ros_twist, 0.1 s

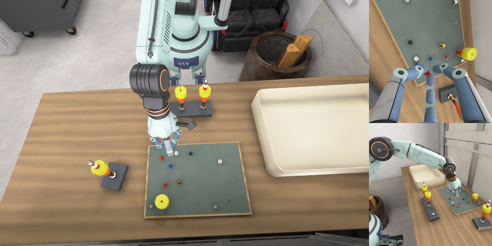R 635 -84 120, 35 7 -93, 64 -75 18, 14, tips 0 -15 147, 12 7 145, -14 8 146. Base. Camera 842 -24 689, -46 -1 -89, 5 100 -4

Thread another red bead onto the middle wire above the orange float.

twist: {linear: {x: -0.181, y: 0.045, z: 0.149}, angular: {x: -0.08, y: 0.01, z: -0.24}}
gripper: {position: 0.011}
thumb: {thumb_x: 0.000, thumb_y: 0.000, thumb_z: 0.000}
index: {index_x: 0.000, index_y: 0.000, index_z: 0.000}
middle: {middle_x: 0.000, middle_y: 0.000, middle_z: 0.000}
cmd_vel: {linear: {x: 0.000, y: 0.000}, angular: {z: 0.00}}
